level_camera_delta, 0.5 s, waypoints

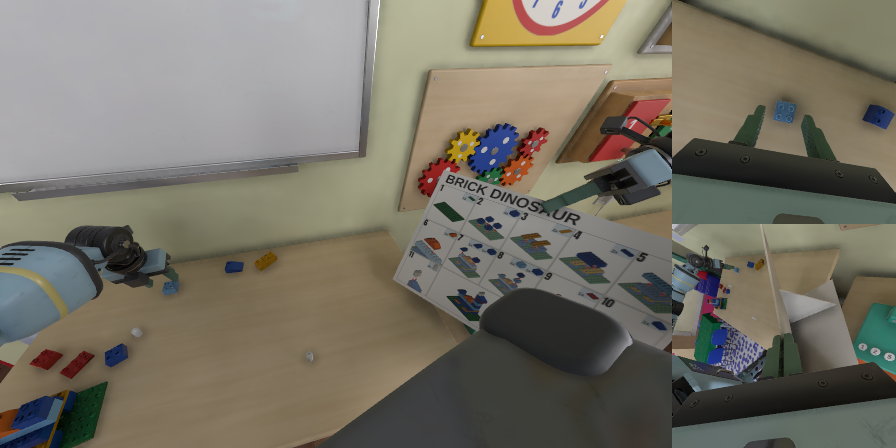R 400 245 340, -72 68 10, 56 49 67, 3. L -474 510 365, -9 96 28, 95 0 31, 51. Base. Camera 565, 0 65 76, 100 0 0

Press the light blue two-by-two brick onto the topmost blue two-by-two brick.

R500500500500500500497 L501527503500500500500 B500500500
